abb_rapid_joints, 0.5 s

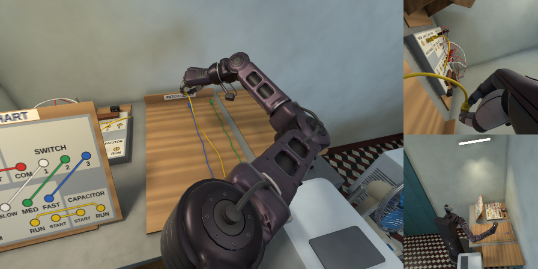R joints 110 131 -87 85 124 -59 -84, 217 -636 167, 53 -34 -78, 84 37 40, 1, tips 13 30 104, 13 49 105, 6 38 53, -9 36 47, -18 35 43. Torso joints 576. Base. Head -80 42. Camera 63 -86 484, 13 -73 -67, -98 -17 0
MoveAbsJ [110.2,131.0,-86.9,85.4,124.4,-59.2,-83.8], vmax, fine, tool0;
g_MoveTo 1.2;
Set_thumb [12.6,29.9,104.1];
Set_index [13.2,49.3,105.1];
Set_middle [5.6,38.2,52.6];
Set_ring [-8.9,35.8,46.8];
Set_little [-18.4,35.3,42.7];
Set_torso [576.3];
Set_base [0.0,0.0,0.0];
Set_head [-80.0,42.0];

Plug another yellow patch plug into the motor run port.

MoveAbsJ [105.2,124.9,-85.6,97.1,130.3,-57.7,-61.2], vmax, fine, tool0;
g_MoveTo 0.0;
Set_thumb [13.9,43.6,99.4];
Set_index [15.1,36.6,100.4];
Set_middle [5.6,38.2,52.5];
Set_ring [-8.6,35.5,47.1];
Set_little [-18.0,35.3,42.6];
Set_base [0.0,-0.1,0.0];
